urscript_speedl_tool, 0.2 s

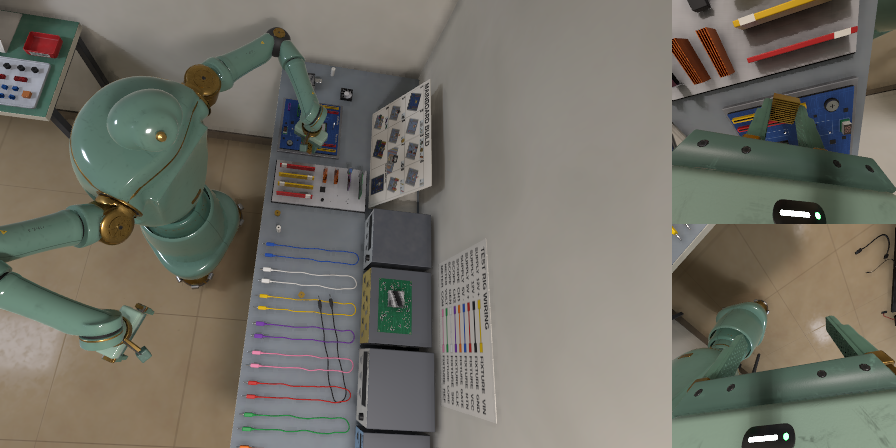R -359 1095 45, 0 100 0, -40 0 -92, 110. L 85 1299 730, 1 100 0, -85 1 52, 33. Base. Camera 1371, 13 94 31, 99 -14 0

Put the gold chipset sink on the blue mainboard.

speedl(in_tool([0.000, 0.000, 0.000, 0.00, 0.00, 0.00]), a=5) # right
rq_move(0) # right
speedl(in_tool([-0.123, 0.195, 0.004, 0.00, 0.01, -1.15]), a=5) # left
rq_move(189) # left
set_base([0.000, 0.000, 0.00])
